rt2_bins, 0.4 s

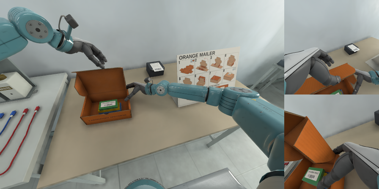R 586 -23 84, -9 93 -37, 98 1 -22, 96, tips 15 -13 123, 21 106 124, 4 106 125. L 605 49 278, -15 -56 -82, -99 7 13, 46, tips 15 -16 124, 21 -77 125, 4 -77 125. Base. Head -14 47. Camera 165 -19 513, 66 -17 -73, -25 -97 0

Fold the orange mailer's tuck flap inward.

0 128 128 128 128 128 128 0 128 128 128 128 128 128 128 128 128 132 120 125 135 141 129 135 128 128 128 128 128 128 128 128 128 128 128 128 128 128
